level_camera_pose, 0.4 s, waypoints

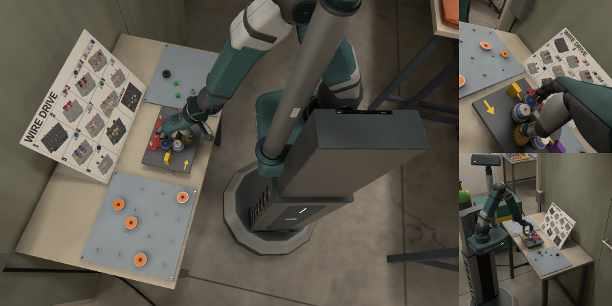R -131 856 416, 0 100 1, -100 0 -4, 58, tips 15 12 124, 23 85 126, 6 85 125. Base. Camera 1827, 4 92 39, 100 -5 0
R467714354500600501400500496058t500500500i500500500m500500500 B500500500

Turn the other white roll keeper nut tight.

R467713352499598517404504471037t501516499i500489500m500489499
